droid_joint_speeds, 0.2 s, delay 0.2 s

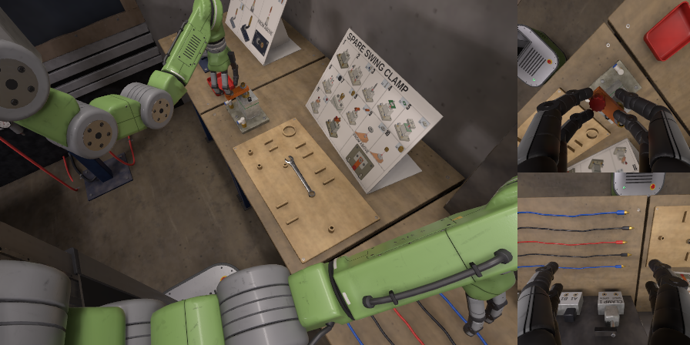R joints 14 10 70 35 115 153 11, 561 -319 270, 0 0 -100, 0 100 0, 126, tips 18 -74 147, 18 74 147, -18 74 147, -18 -74 147. L joints 34 15 35 58 128 138 -40, 494 477 151, 0 0 -100, 69 72 0, 31, tips 18 23 146, 18 -23 146, -18 -23 147, -18 23 146. Torso joints 810. Base. Camera 299 -316 817, 15 53 -83, 88 -46 -14

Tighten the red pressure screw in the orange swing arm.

[0.00, 0.00, 0.00, 0.00, 0.00, 0.00, 0.00, 0.00, 0.000, 0.000, 0.000, 0.000, 0.000, 0.000, 0.000, 0.000, 0.000, 0.000, 0.000, 0.000, -0.01, 0.15, -0.26, 0.12, -0.04, 0.05, 1.40, 0.75, 0.000, 0.000, 0.000, 0.000, 0.000, 0.000, 0.000, 0.000, 0.000, 0.000, 0.000, 0.000, 0.000, 0.000, 0.000, 0.00]
